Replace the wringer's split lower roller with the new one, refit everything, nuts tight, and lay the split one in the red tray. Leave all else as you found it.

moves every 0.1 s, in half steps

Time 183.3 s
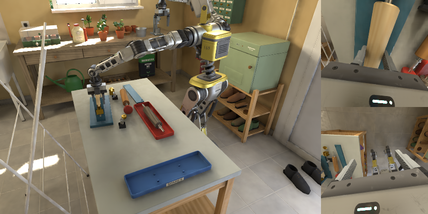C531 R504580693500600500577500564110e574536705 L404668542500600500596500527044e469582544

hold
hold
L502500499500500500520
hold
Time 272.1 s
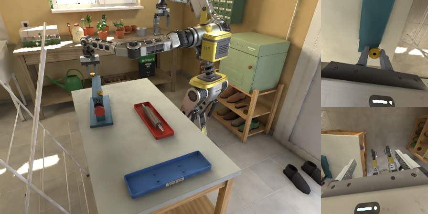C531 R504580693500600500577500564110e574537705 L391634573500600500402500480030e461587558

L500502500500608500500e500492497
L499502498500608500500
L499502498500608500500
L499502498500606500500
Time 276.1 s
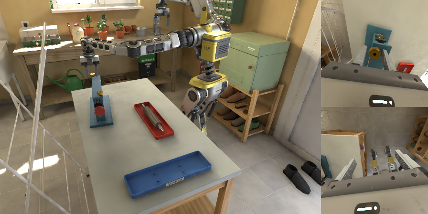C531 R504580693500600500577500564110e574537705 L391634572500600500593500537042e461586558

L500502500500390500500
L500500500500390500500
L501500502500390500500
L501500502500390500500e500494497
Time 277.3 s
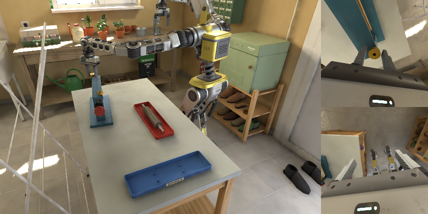C531 R504580693500600500577500564110e574537705 L391634572500600500403500525042e461587559

L500500500500390500500
L500500500500390500500
L498500501500390500500e500496500
L499500498500390500500
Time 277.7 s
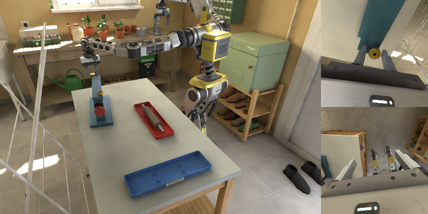C531 R504580693500600500577500564110e574537705 L391634573500600500417500445042e461587558

L500498500500396500460
L501500502500434500460
L500500500500482500463
L500500500500540500500
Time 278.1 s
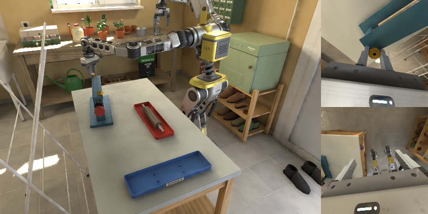C531 R504580693500600500577500564110e574537705 L391634573500600500452500412030e461587558

L500502500498586501500
L500502500500608500500
L500502500500612500500
L500502500500610500500
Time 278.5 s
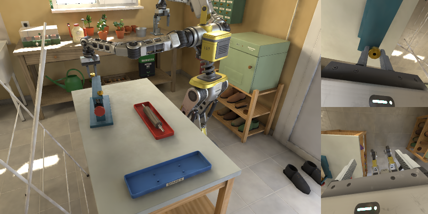C531 R504580693500600500577500564110e574537705 L391634573500600500406500467030e461587558

L500502500500610500500
L500502500500610500500
L500502500500610500500
L500502500500612500500
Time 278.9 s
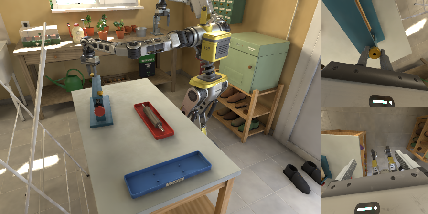C531 R504580693500600500577500564110e574537705 L391634573500600500412500547030e461587558

L500502500500612500500e499494498
L500502500500610500500
L500502500500610500500
L500502500500610500500
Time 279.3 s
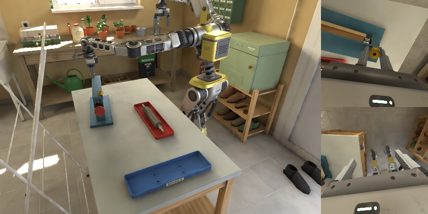C531 R504580693500600500577500564110e574537705 L391634572500600500476500597030e461587558

L498502501500612500500
L498502501500612500500
L498502501500610500500
L498502501500610500500
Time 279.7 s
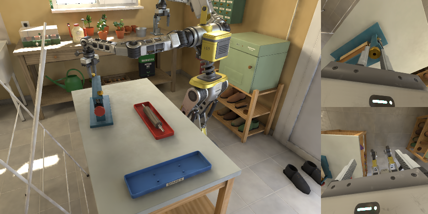C531 R504580693500600500577500564110e574537705 L391634572500600500556500583030e461587558

L498502501500610500500
L500502500500612500500
L500502500500612500500e499490496
L500502500500610500500
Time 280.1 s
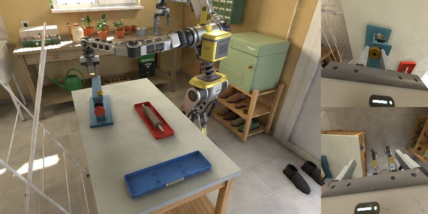C531 R504580693500600500577500564110e574537705 L391634572500600500599500513030e461586558

L500502500500610500500
L500502500500610500500
L500502500500610500500
L500502500500612500500
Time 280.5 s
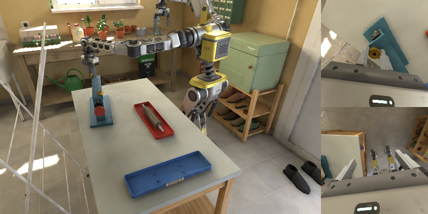C531 R504580693500600500577500564110e574537705 L391635572500600500576500436030e461585558

L500502500500612500500
L500502500500610500500
L500502500500602500500
L500502500500564500500
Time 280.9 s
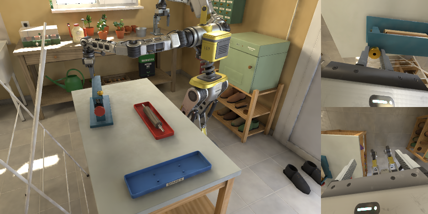C531 R504580693500600500577500564110e574537705 L391635572500600500505500400030e461586558

L500502500500524500500
hold
hold
L500502500500500500512
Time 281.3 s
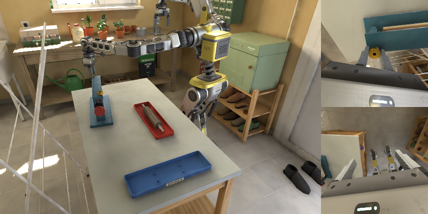C531 R504580693500600500577500564110e574537705 L391635572500600500494500400030e461586558

L500502500500494500500
L500500500500456500500
L500498500500412500500
L500500500500392500500
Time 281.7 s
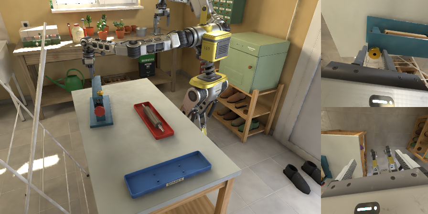C531 R504580693500600500577500564110e574537705 L391635573500600500527500404042e461586558

L500500500500390500500
L500500500500390500500
L500500500500390500500
L500500500500390500500e499492498
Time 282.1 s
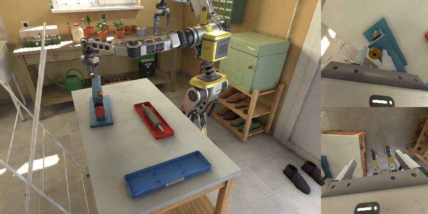C531 R504580693500600500577500564110e574537705 L391635573500600500590500456042e461586558

L500500500500390500500
L502498499500388500500
L500500500500388500500
L499500498500390500500
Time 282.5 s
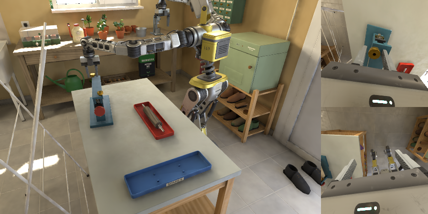C531 R504580693500600500577500564110e574537705 L391635572500600500593500537042e461586558

L500500500500390500500
L500500500500390500500
L500500500500390500500
L500500500500390500500
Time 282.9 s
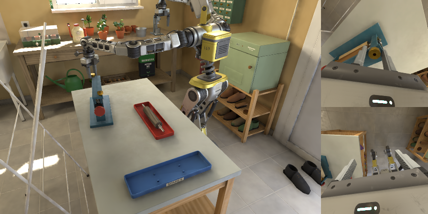C531 R504580693500600500577500564110e574537705 L391635572500600500535500594042e461586558

L501500502500390500500
L501500502500390500500
L500500500500388500500
L500500500500388500500
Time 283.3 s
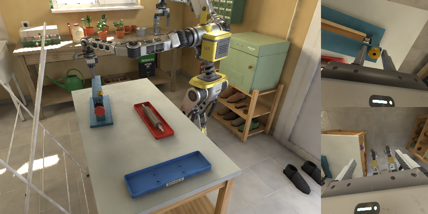C531 R504580693500600500577500564110e574537705 L391634572500600500453500588042e461587558

L500500500501390502500
L500500500501390502500e499496496
L500500500500390500500
L500498500500390500500
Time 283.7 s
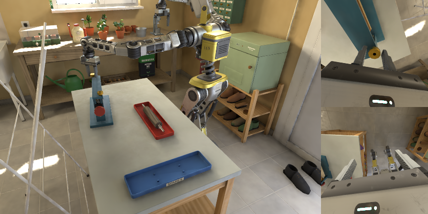C531 R504580693500600500577500564110e574536705 L391634572500600500403500525042e461587558

L500500500500390500500
L500500500500390500500
L500500500500390500500
L500500500500390500500
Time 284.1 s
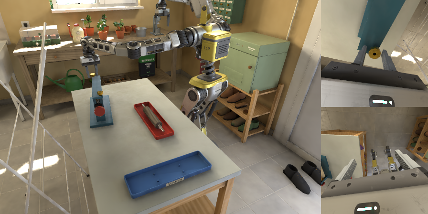C531 R504580693500600500577500564110e574536705 L391634573500600500417500445042e461588558

L500500500500396500460e499494498
L500500500500434500460
L500498500500482500470
L500498500500540500500
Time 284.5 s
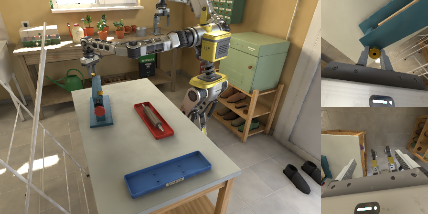C531 R504580693500600500577500564110e574537705 L391634573500600500452500412030e461587558

L500498500500586500500
L500500500500608500500
L500500500500610500500
L500500500500610500500
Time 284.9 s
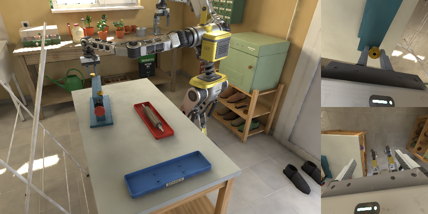C531 R504580693500600500577500564110e574537705 L391635573500600500406500467030e461587558

L500500500500610500500
L500500500500610500500
L499500498500612500500
L499500498500612500500
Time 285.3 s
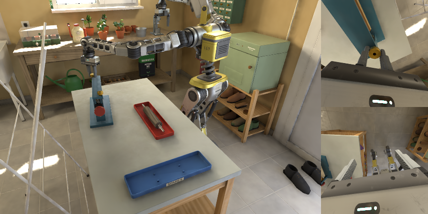C531 R504580693500600500577500564110e574537705 L391635573500600500412500548030e461587558

L499500498500610500500
L499500498500610500500
L499500498500610500500
L497500500500610500500
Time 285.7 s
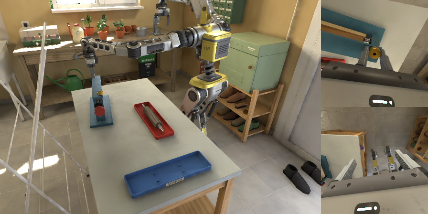C531 R504580693500600500577500564110e574537705 L391635573500600500476500597030e461587558

L498500501500610500500
L498500501500612500500e500494500
L498500501500612500500
L498500501500610500500
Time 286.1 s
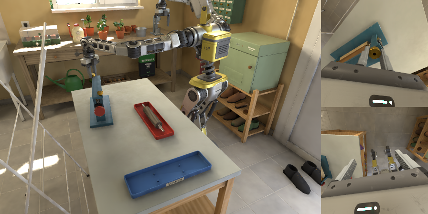C531 R504580693500600500577500564110e574537705 L391635572500600500557500582030e461586558

L498500501500610500500
L498500501500612500500
L498500501500612500500
L498500501500610500500
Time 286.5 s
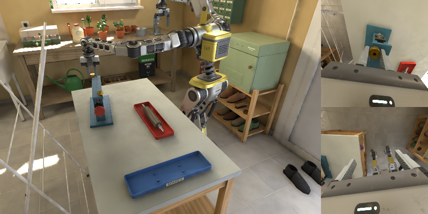C531 R504580693500600500577500564110e574537705 L391635572500600500599500513030e461586558

L500500503500610500500
L500500503500610500500
L501500502500610500500
L501500502500612500500
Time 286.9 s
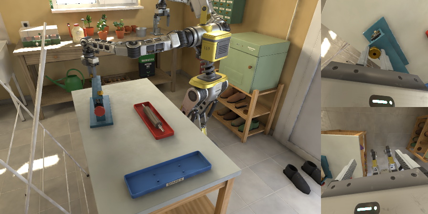C531 R504580693500600500577500564110e574537705 L391635572500600500576500436030e461586558

L501500502500612500500e499494498
L501500502500610500500
L501500502500602500500
L500500500500564500500
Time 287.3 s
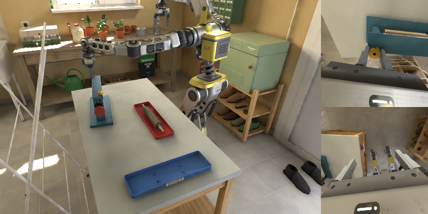C531 R504580693500600500577500564110e574536705 L391635572500600500505500400030e461586558

L500500500500524500500
hold
hold
L500500500500502500512
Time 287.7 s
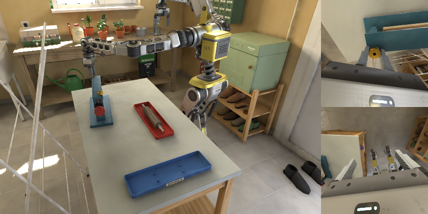C531 R504580693500600500577500564110e574536705 L391635572500600500495500400030e461586558

L500500500500496500500
L500500500500456500500
L502500499500412500500
L502500499500392500500
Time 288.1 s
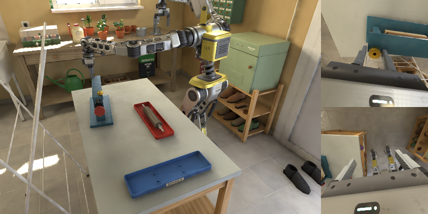C531 R504580693500600500577500564110e574536705 L391635573500600500527500404042e461586558

L500498500500390500500
L500500500500390500500
L500500500499390498500e500496503
L500500500499390498500
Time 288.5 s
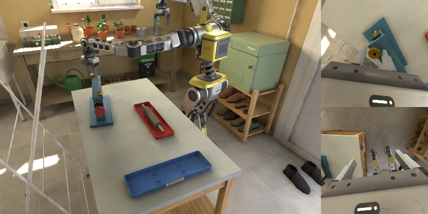C531 R504580693500600500577500564110e574536705 L391635572500600500589500455042e461586558

L500498500500388500500
L501500502500388500500
L500500500500390500500
L500500500500390500500
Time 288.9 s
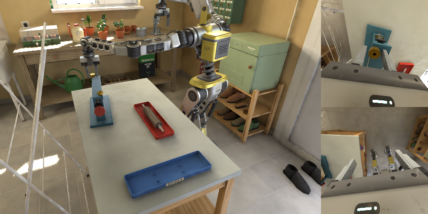C531 R504580693500600500577500564110e574537705 L391634573500600500593500537042e461586558

L500500500500390500500
L500500500500390500500
L500500500500390500500
L500500500500390500500
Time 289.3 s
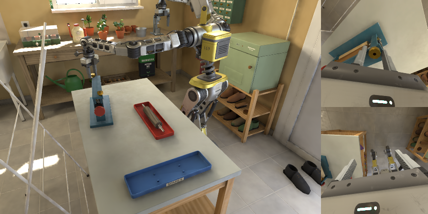C531 R504580693500600500577500564110e574537705 L391634572500600500535500594042e461587558

L500500500500390500500e500496497
L500500500500390500500
L500500500500388500500
L500500500500388500500
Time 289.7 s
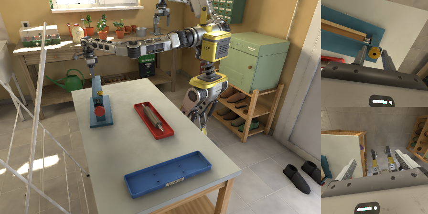C531 R504580693500600500577500564110e574537705 L391635572500600500454500589042e461587558

L500500500500390500500
L500500500500390500500
L500500500500390500500
L500500500500390500500
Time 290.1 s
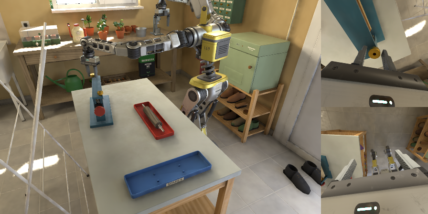C531 R504580693500600500577500564110e574537705 L391634572500600500403500525042e461587558

L500500500500390500500
L500500500500390500500e502498499
L500500500500388500500
L500498500500388500500
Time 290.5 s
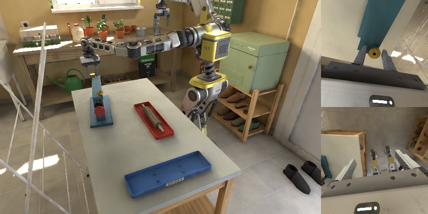C531 R504580693500600500577500564110e574536705 L391634572500600500417500445042e461587558

L500500500500398500460
L500500500500434500460
L500500500500482500463
L500500500500540500500
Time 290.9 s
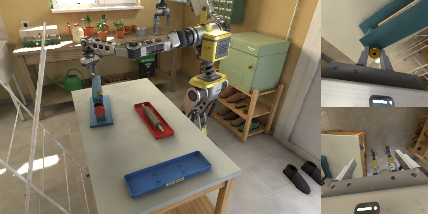C531 R504580693500600500577500564110e574536705 L391634572500600500452500412030e461588559

L500500500500588500500
L500500500500608500500
L500500500500610500500
L500500500500610500500e502492496
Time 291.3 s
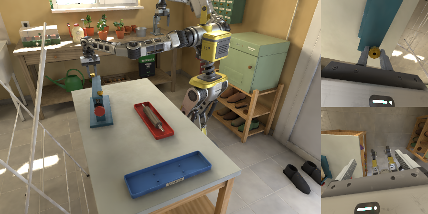C531 R504580693500600500577500564110e574536705 L391634573500600500406500467030e461588559

L500500500500610500500
L500500500500610500500
L500500500500612500500
L500500500500612500500
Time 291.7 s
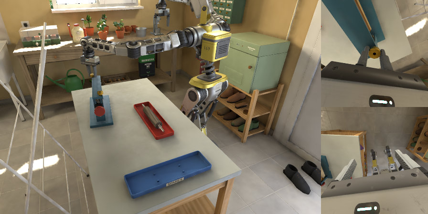C531 R504580693500600500577500564110e574537705 L391634572500600500412500548030e461587558

L500500500500610500500
L500500500500610500500
L500500500500610500500
L500500500500612500500
